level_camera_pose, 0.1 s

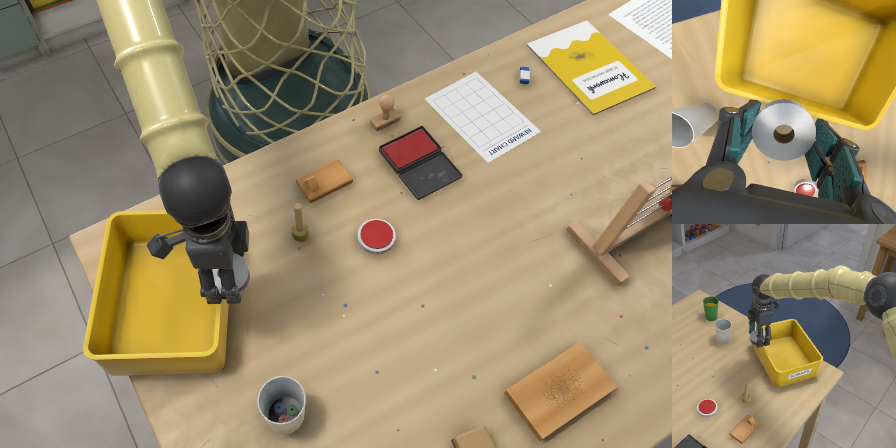R -169 856 429, 1 100 1, -2 -1 100, 68. Camera 1743, 0 86 52, 100 0 0
R458714357501600501498499600068

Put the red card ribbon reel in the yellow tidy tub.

R444713358500600501483499599058
